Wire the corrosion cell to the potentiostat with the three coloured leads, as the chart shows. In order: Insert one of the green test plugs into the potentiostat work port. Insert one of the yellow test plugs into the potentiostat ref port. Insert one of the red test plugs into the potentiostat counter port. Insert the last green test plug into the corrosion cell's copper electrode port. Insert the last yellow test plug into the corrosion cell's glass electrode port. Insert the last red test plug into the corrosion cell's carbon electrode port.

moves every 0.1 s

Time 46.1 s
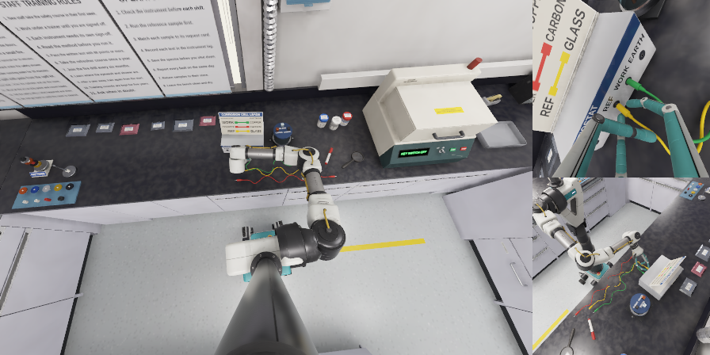C569 R461763396499574567495567426047t500554655i515509699m484509699e548687343

R498500486500497496500
R498500487500497497500
R499499491500498498500
hold
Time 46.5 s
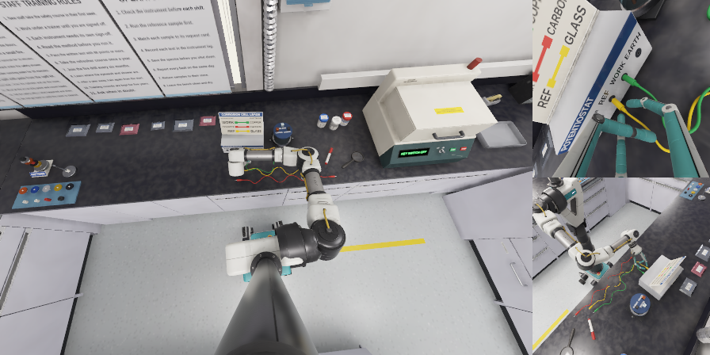C569 R460764392500574567500567426047t500554655i515509699m484509699e547687343

hold
hold
Ri488493498m510494500
Ri480489492m520489492
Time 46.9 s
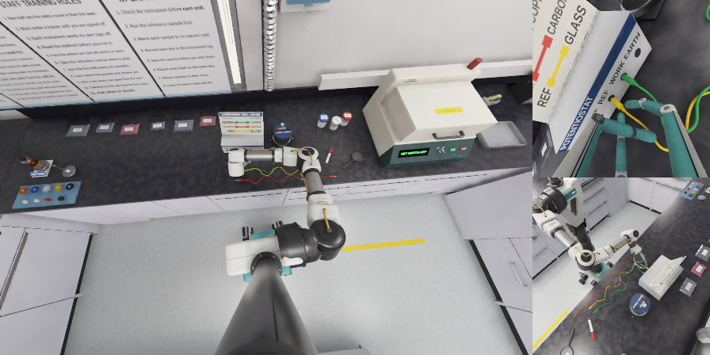C569 R460764392500574567500567426038t500554655i509505698m490506699e547687343

Ri480489492m520489492
Ri480490491m520490491
Ri479493490m521493490
Rm522494491
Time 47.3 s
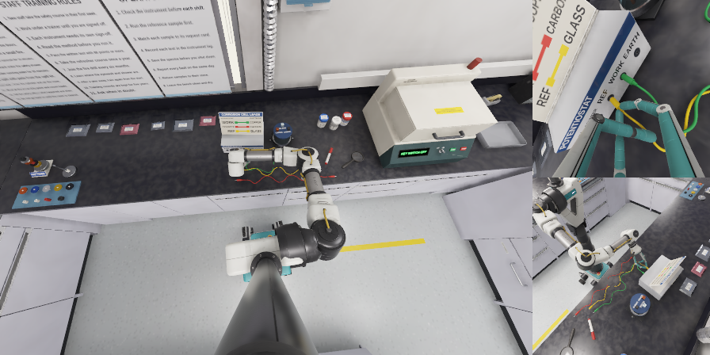C569 R460764391500574567500567426033t500554655i506500696m492501697e547687343

Ri480495491
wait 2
R499498503
R499497505
R499496509
R499496513
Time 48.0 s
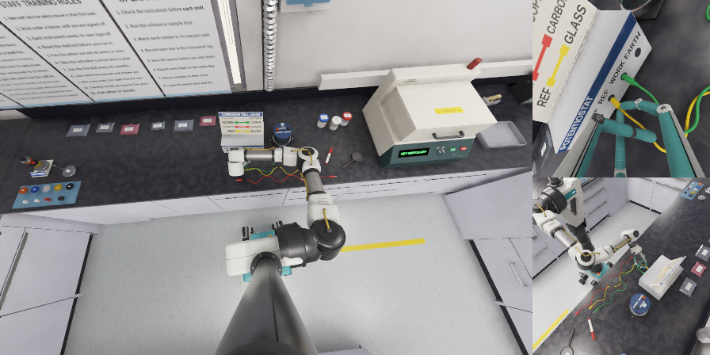C569 R460764392500574567500567426033t500554655i507501696m493502697e547687343

R499496516
R500496518
R500496518i483491493m521489491
R501496517i483490493
